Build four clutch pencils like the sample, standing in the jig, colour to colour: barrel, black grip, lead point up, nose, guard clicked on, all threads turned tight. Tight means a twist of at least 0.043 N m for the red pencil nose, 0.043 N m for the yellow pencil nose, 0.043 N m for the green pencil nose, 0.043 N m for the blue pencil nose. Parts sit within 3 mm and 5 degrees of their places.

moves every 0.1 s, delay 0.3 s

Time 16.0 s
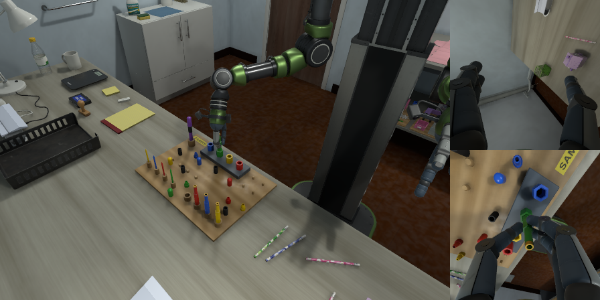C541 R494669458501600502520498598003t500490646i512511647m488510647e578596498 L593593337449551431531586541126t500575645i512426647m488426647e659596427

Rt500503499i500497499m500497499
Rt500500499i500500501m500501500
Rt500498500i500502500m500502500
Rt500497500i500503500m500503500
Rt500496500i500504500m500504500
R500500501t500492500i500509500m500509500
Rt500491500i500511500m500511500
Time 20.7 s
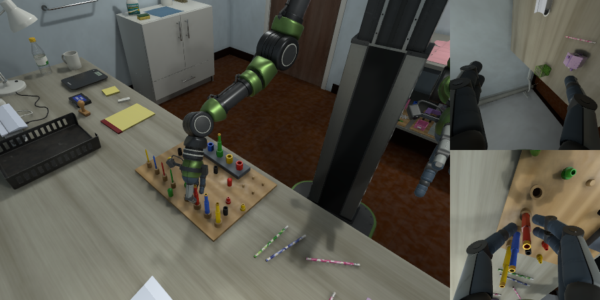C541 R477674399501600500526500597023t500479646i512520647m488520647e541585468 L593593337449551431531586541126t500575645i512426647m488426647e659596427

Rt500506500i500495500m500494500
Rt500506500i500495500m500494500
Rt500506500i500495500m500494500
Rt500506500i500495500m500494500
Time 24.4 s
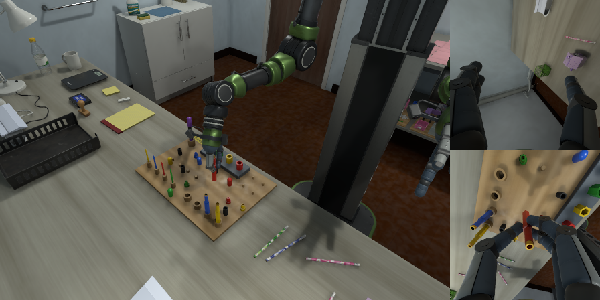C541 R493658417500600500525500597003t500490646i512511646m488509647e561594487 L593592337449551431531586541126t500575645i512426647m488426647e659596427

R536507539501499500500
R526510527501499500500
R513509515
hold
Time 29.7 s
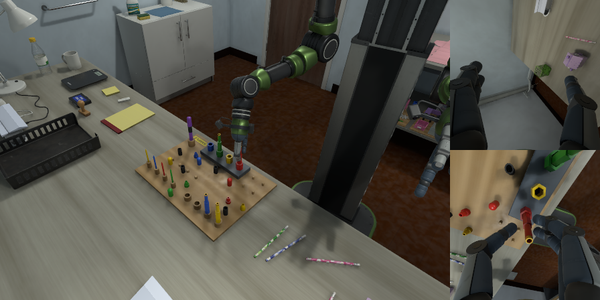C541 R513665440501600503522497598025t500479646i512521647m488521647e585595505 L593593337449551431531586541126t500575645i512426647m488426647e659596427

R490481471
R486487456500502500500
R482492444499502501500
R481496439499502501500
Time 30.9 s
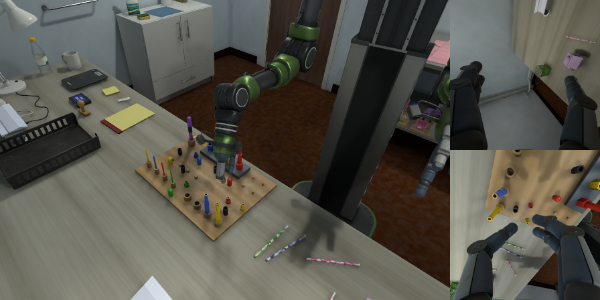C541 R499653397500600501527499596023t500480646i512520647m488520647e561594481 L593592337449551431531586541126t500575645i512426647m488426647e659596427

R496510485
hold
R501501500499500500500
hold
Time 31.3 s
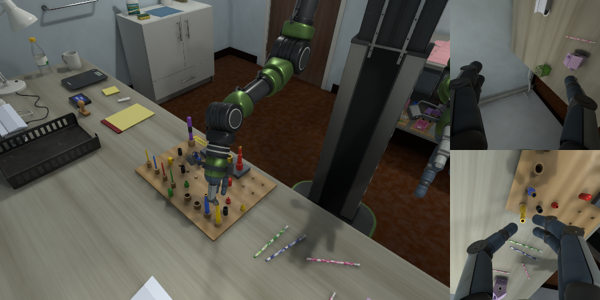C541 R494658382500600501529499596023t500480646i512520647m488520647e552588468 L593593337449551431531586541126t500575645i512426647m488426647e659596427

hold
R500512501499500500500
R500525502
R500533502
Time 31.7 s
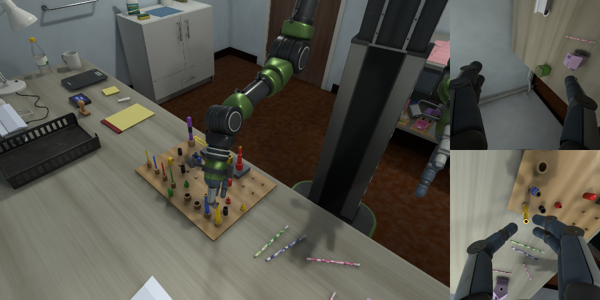C541 R494658382500600500529500596023t500480646i512520647m488520647e551588466 L593592337449551431531586541126t500575645i512426647m488426647e659596427

R501531501
R501525501
R501520501
R501514501
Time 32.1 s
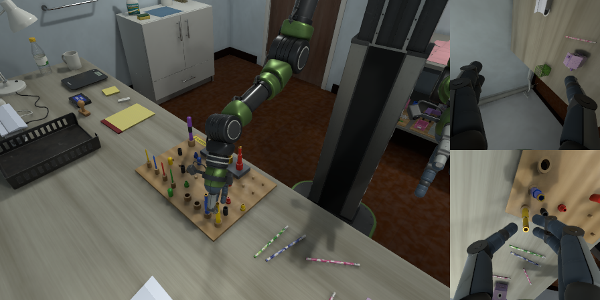C541 R494666382500600500529500596023t500480646i512520647m488520647e550587465 L593593337449551431531586541126t500575645i512426647m488426647e659596427

R500508500
hold
hold
R501500501
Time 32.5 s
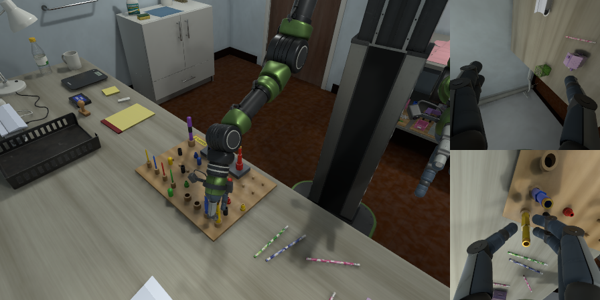C541 R494673382500600500529500596023t500480646i512520647m488520647e548586463 L593593337449551431531586541126t500575645i512426647m488426647e659596427

Rt500505500i500496500m500495500
Rt500506500i500495500m500494500
Rt500506500i500495500m500494500
Rt500506500i500495500m500494500
Rt500506500i500495500m500494500
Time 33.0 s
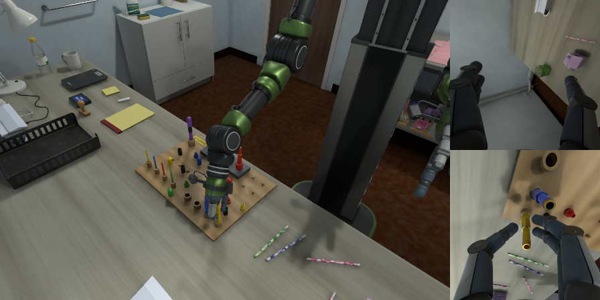C541 R494674382500600499529501596019t500482646i512518647m488518647e548585462 L593593337449551431531586541126t500575645i512426647m488426647e659596427

Rt500506500i500495500m500494500
Rt500501500i500495500m500498500
Ri500494500m500499499
Ri500494500
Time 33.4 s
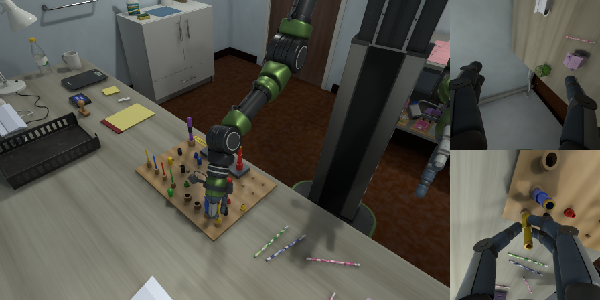C541 R494674382500600499529500596006t500488646i512513647m488511647e548585462 L593593337449551431531586541126t500575645i512426647m488426647e659596427

Rt500503499i500498499m500497499
Rt500507497i500497498m500495498
Rt500509496i500496497m500494498
Rt500508497
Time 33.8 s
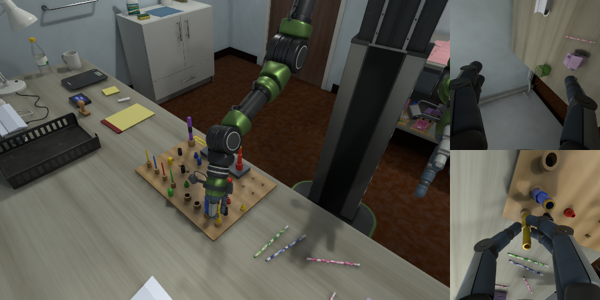C541 R494674382500600499529500596005t500487647i512509648m488511647e548585462 L593593337449551431531586541126t500575645i512426647m488426647e659596427

R500496501t500506498
R500493501t500505499i500496499m500495499
R500488501
R501484501t500505498
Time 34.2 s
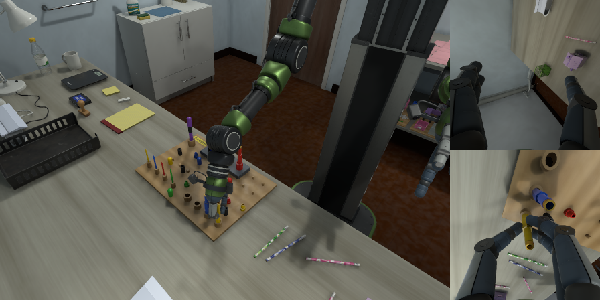C541 R494674382500600500529500596003t500490646i512510647m488510647e548585462 L593593337449551431531586541126t500575645i512426647m488426647e659596427

R501481501
R501482501
R501488501
hold
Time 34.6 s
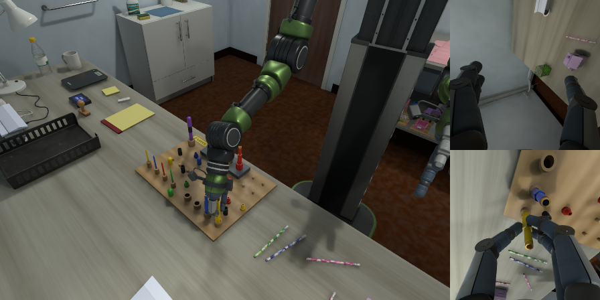C541 R494670382500600499529501596003t500489646i512510647m488510648e549586464 L593593337449551431531586541126t500575645i512426647m488426647e659596427

hold
R500498500
hold
R501497502
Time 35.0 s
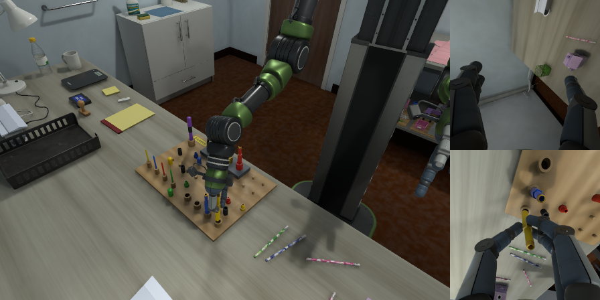C541 R494667382500600499529500596003t500489646i512510647m488510648e550587465 L593593337449551431531586541126t500575645i512426647m488426647e659596427

R502492510
R503487521
R505483538501500499500
R508483553
R510485564502500498500
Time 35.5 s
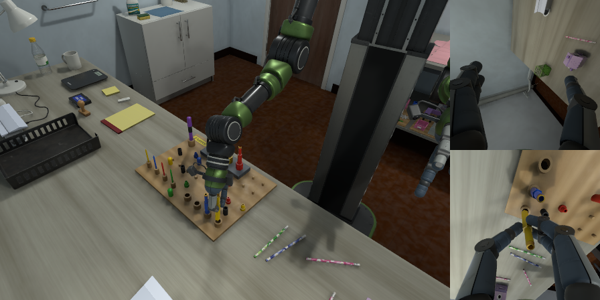C541 R494666382500600499529501596003t500489646i512510647m488510648e550587466 L593593337449551431531586541126t500575645i512426647m488426647e659596427

R510487569i500495498m500494498
R510490570502500498500t500506497i500494497m500494497
R510492570
R510495570503500498500t500506498
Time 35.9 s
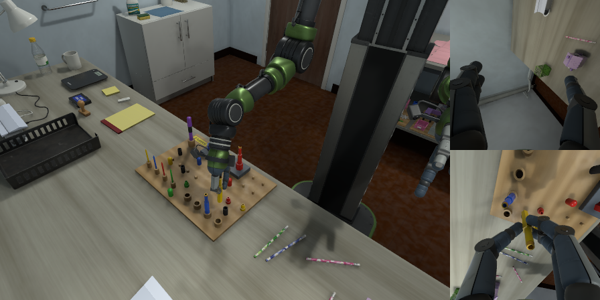C541 R496660398501600500529500596003t500489646i512510647m488510648e558593479 L593593337449551431531586541126t500575645i512426647m488426647e659596427

R511497570i500495498
R511500569503499499500
R510503566502499499500
R508507553502499499500
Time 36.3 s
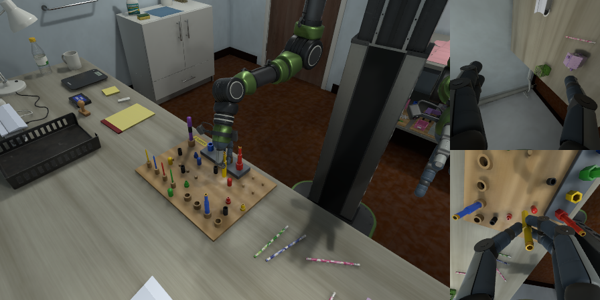C541 R499657422503600502529497596003t500489646i512509647m488509647e569596493 L593593337449551431531586541126t500575645i512426647m488426647e659596427

R506510537
R504508520t500506498i500496499m500495499
R502505509t500505498i500497499m500496499
hold
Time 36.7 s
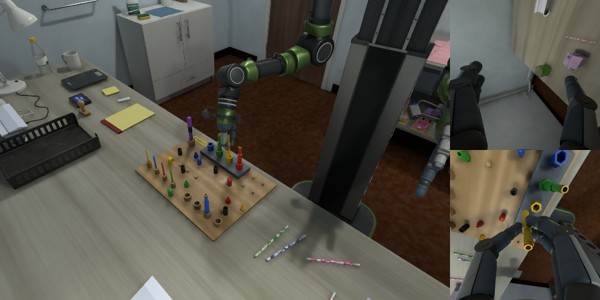C541 R503658444504600504528495596003t500489646i512509646m488509647e580595500 L593592337449551431531586541126t500575645i512426647m488426647e659596427

Ri500496498
Rm500495498
hold
R501500501
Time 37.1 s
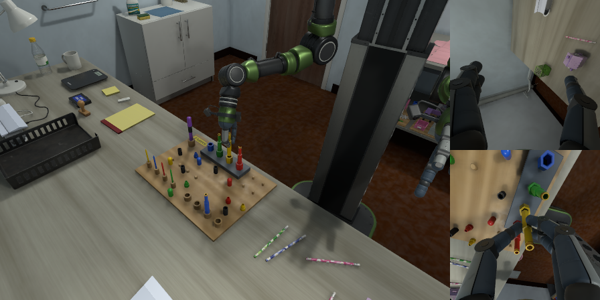C541 R503661449504600505528494596003t500489646i512510647m488510647e583595501 L593593337449551431531586541126t500575645i512426647m488426647e659596426

R501501501499500499500
R501503501
R501505501
R501506501
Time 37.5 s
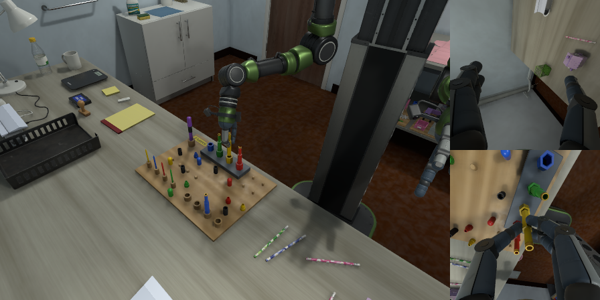C541 R503661449504600505528494596003t500489646i512510647m488510647e583595501 L593592337449551431531586541126t500575645i512426647m488426647e659596427

R501506501
R500506501
R500506501
R501507501
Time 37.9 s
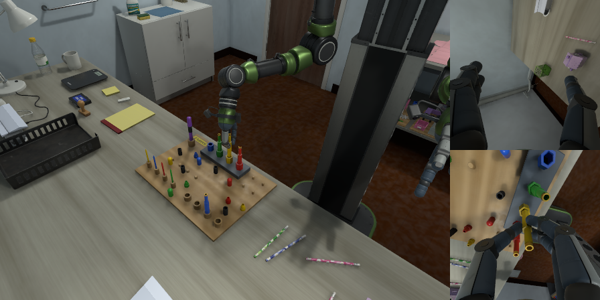C541 R503662449505600504528494596003t500489646i512510647m488510647e582595501 L593593337449551431531586541126t500575645i512426647m488426647e659596427

R501507501
R501506500
R501506500
R501506500
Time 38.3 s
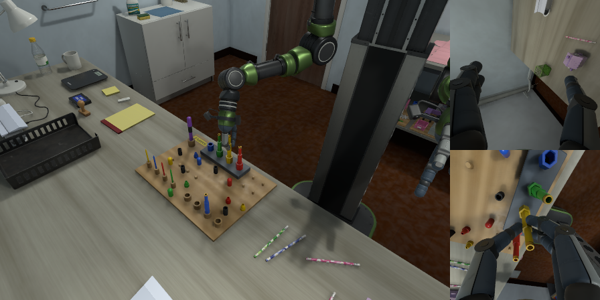C541 R503665449505600504528494596003t500489646i512510647m488510647e582595501 L593593337449551431531586541126t500575645i512426647m488426647e659596427

R501507501
R500506501
R501506501
R501504501
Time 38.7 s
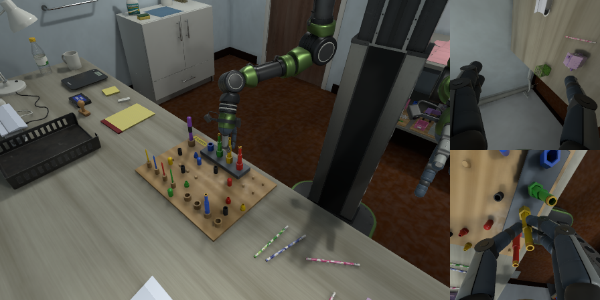C541 R503667449505600504528494596003t500489646i512510647m488510647e582595501 L593593337449551431531586541126t500575645i512426647m488426647e659596427

hold
hold
hold
Rt500502499i500498499m500497499
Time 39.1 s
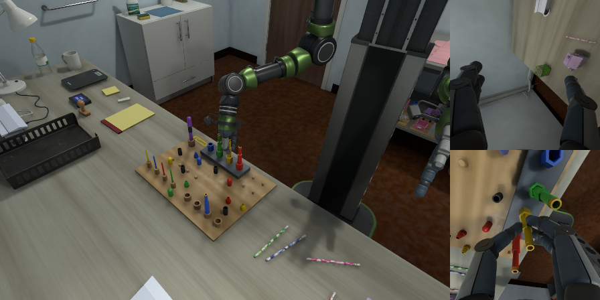C541 R503669449505600504528494596003t500489646i512510647m488510647e581595500 L593593337449551431531586541126t500575645i512426647m488426647e659596427

R500500501500499500500t500501500i500500501m500499500
Rt500499500i500502500m500502500
Rt500497500i500503500m500503500
Rt500496500i500504500m500504500
Rt500492500i500508500m500509500
R501499500t500492499i500510499m500510499
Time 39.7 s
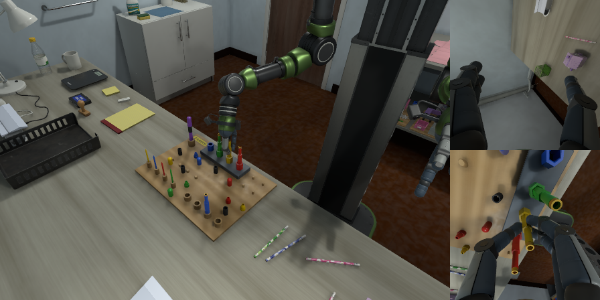C541 R503669449505600504527495596005t500488646i512511647m488510648e581595500 L593593337449551431531586541126t500575645i512426647m488426647e659596427

Ri500506499m500507499
Rt500497500i500503500
Rt500499500m500501500
R501498501
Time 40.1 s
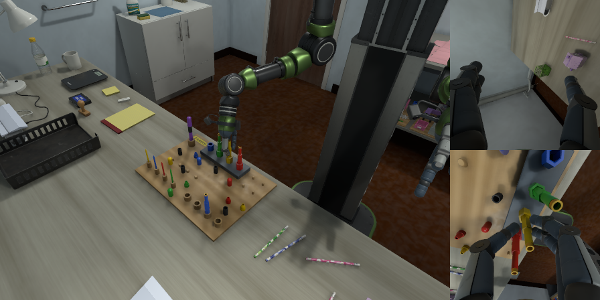C541 R503669449505600504527494596019t500481646i512517647m488518647e581595500 L593593337449551431531586541126t500575645i512426647m488426647e659596427

R501489501
R500477501
R500464501
R500457499
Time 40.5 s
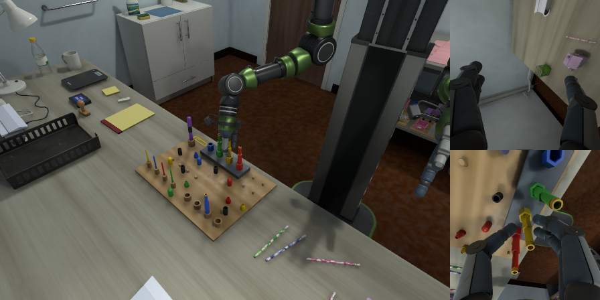C541 R503669449505600504527494596025t500478645i512521647m488521647e581595500 L593593337449551431531586541126t500575645i512426647m488426647e659596427

R499461494
R496470486m500499500
R491481470499500501500t500504499i500497499m500497499
R486487455t500500501i500499500m500499500
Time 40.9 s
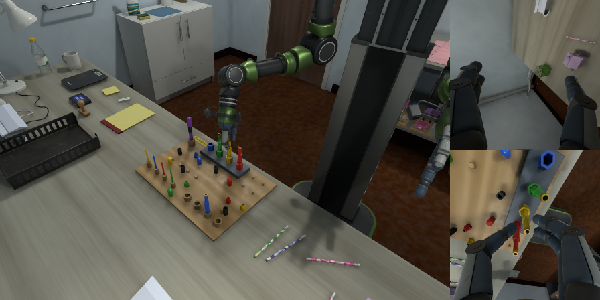C541 R503659449505600504527495596025t500478645i512521647m488521647e583595501 L593593337449551431531586541126t500575645i512426647m488426647e659596427

R483493444498500502500t500503499i500497499m500498499
R481496439t500499500i500500501m500500501
R481499438498499502500
R481501437498499502500
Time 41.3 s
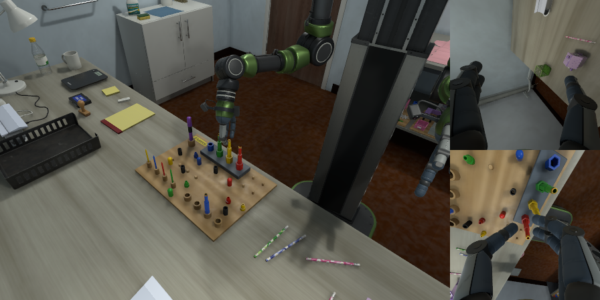C541 R501651441504600504527495596022t500480645i512519646m488519646e578596499 L593593337449551431531586541126t500575645i512426647m488426647e659596426

R482504438498499502500
R482506438498499502500m500500499
R482509440498500502500
R483511443498500502500
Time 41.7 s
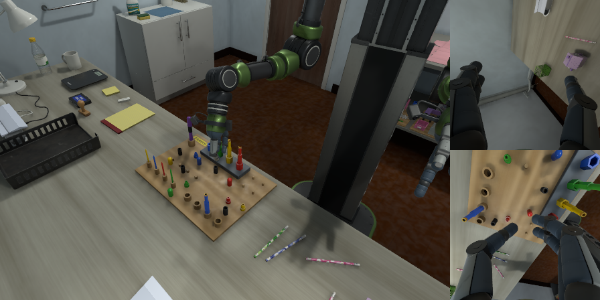C541 R494651420503600502527497596022t500480645i512519647m488520647e565595489 L593593337449551431531586541126t500575645i512426647m488426647e659596427

R487514456
R491514470
R496510485
hold
